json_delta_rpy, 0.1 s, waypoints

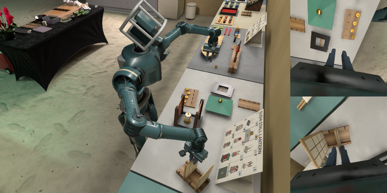R 482 -357 155, 1 0 -100, -90 43 0, 14. L 397 387 326, -1 0 -100, -100 1 1, 21. Base. Camera 502 -935 1086, -33 67 -66, 91 41 -4

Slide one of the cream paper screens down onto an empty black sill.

{"right": {"position": {"x": 0.3, "y": 0.2, "z": -0.6}, "rotation": {"roll": 0.0, "pitch": 0.6, "yaw": 0.6}, "grip": 0.00}, "left": {"position": {"x": -0.2, "y": 0.0, "z": 0.4}, "rotation": {"roll": 0.0, "pitch": -0.2, "yaw": 0.0}}, "base": {"forward": -0.3, "left": -0.1, "turn_left": 0.0}}
